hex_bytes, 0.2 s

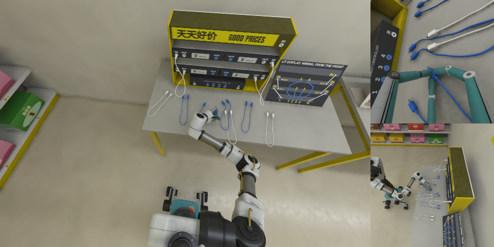R 220 944 573, 52 63 58, -42 78 -47, 7, tips 0 -7 198, 10 4 199, -11 5 199. Base. Camera 960, 0 89 46, 100 0 0

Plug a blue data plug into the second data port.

8037C87CD800800800FFF8007F380F800800800800800800800800800
